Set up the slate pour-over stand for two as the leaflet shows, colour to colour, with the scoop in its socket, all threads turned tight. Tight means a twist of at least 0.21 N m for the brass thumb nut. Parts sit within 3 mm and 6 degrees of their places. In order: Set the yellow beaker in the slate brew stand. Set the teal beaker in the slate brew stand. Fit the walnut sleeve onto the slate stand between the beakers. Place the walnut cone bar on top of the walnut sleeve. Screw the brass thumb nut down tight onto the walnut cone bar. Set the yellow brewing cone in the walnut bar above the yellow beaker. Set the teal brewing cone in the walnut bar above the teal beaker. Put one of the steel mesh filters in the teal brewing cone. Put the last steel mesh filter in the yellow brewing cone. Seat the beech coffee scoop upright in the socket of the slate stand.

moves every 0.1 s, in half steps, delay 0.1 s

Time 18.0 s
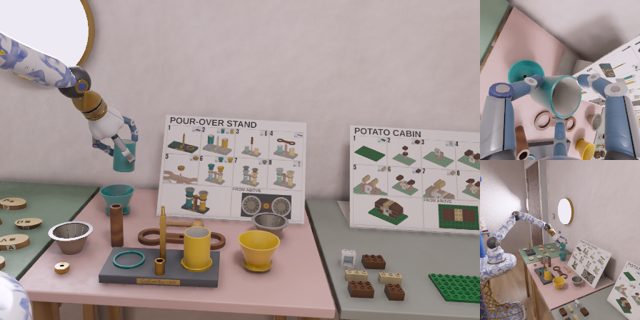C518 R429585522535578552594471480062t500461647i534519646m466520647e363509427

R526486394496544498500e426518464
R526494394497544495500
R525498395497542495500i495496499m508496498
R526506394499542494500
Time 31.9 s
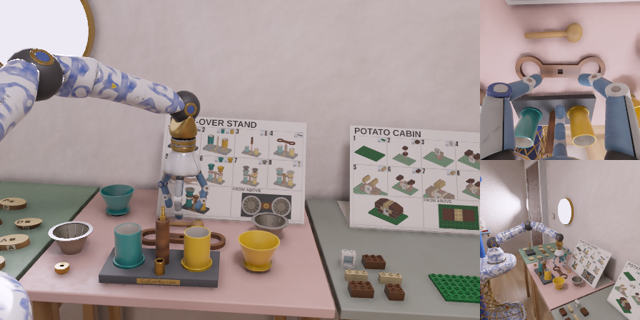C518 R470615495500600499584499445065t500459646i536520647m465520647e407531448

R500530504e503518505
R501510502e501506502
Re500498500
hold
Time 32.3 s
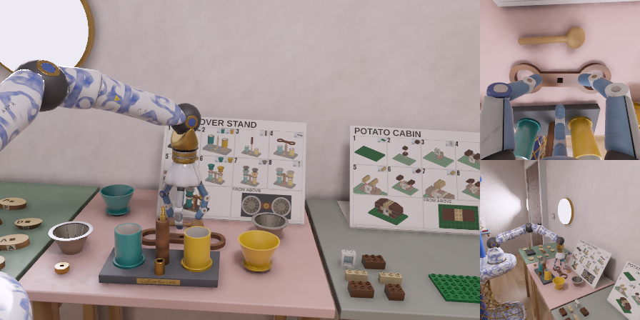C518 R470619496500600500583500445065t500459646i536520647m465520647e408534449

R500504500
R498516501
R498530501499500498500
R500540500
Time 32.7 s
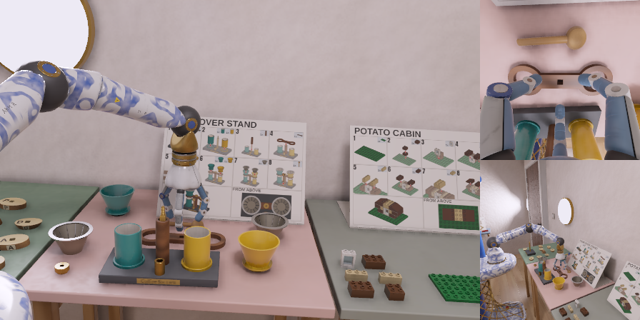C518 R470622496500600500583500445065t500459646i536520647m465520647e408535450

R500544500t500502500i497499500m502499500
R500540500t500508500i492496500m507496500
R500532500t500512500i489494500m510494500
R500518500t500512500i489494500m510494500
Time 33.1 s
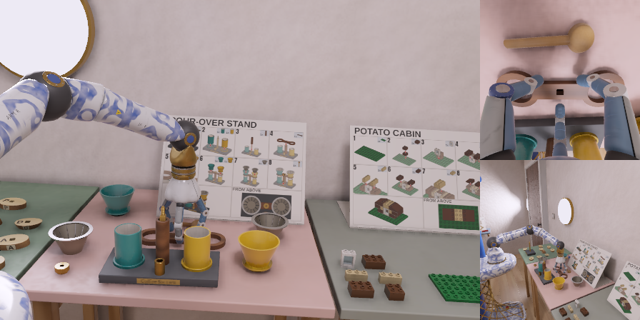C518 R470631496500600499583499445048t500468646i528516647m472516647e409540451

Rt500512500i489493500m510494500
Rt500501500i498499499m502499499
Rt500502498i495498497m507496497
Rt500505497i492498496m511493495
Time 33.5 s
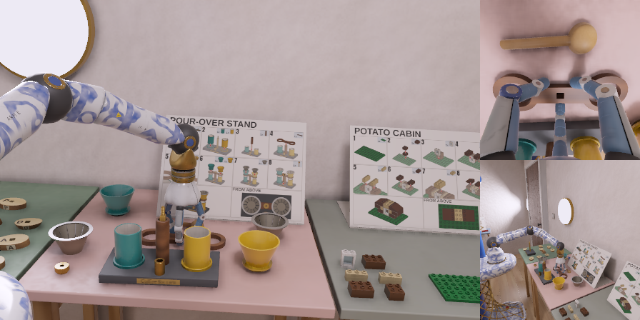C518 R470631496500600500583499445043t500471647i524513646m472516647e409540451

Rt500507497i491497496m513492495
R500496500
R500478500i492499498
R501454497i493501498m511492496
